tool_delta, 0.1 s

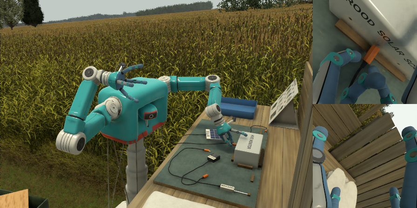R -75 286 1069, 94 7 -33, -32 -18 -93, 126, tips 0 -73 123, 72 0 123, 0 72 123, -72 0 123. L 422 721 1379, 49 84 -24, 75 -55 -37, 67, tips 0 98 106, 17 0 123, 0 17 79, -17 0 124. Base. Camera 783, 0 33 94, 100 0 0

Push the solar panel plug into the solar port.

R500500500 L500496498500500500501t500500500i500500500m500500500r500500500 B500500500
